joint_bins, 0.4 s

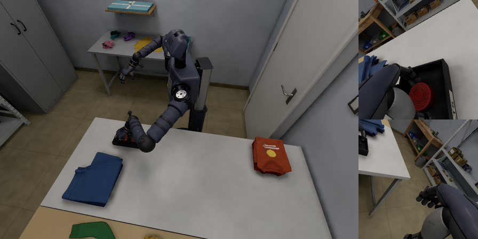R joints 90 91 -101 129 73 -36 14, 449 -300 993, 15 9 -98, 85 49 18, 71, tips 15 4 124, 21 89 125, 4 90 125, -13 90 121, -26 88 109. L joints 74 44 -108 113 27 -67 96, 508 164 827, 0 0 -100, -100 -9 0, 63, tips 15 -8 124, 23 -86 125, 6 -86 125, -10 -41 66, -21 -39 59. Torso joints 716. Base. Camera 231 915 1908, -12 -62 -78, -98 18 2

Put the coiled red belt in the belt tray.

128 128 128 128 128 128 128 188 128 128 128 128 128 128 128 128 128 128 128 128 128 128 128 142 133 134 142 144 117 121 167 128 128 128 128 128 128 128 128 128 128 128 128 128 128 128 128 128 128 128
